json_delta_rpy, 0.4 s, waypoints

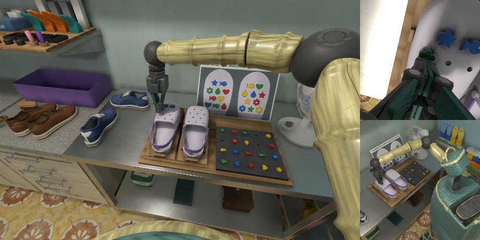R 623 343 170, -10 -2 -99, 23 -97 0, 0. Base. Camera 127 32 615, 68 29 -67, 39 -92 0

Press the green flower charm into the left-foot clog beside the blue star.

{"arm": {"position": {"x": 0.3, "y": -0.5, "z": -18.2}}, "base": {"forward": -0.1, "left": 0.0, "turn_left": 0.0}}
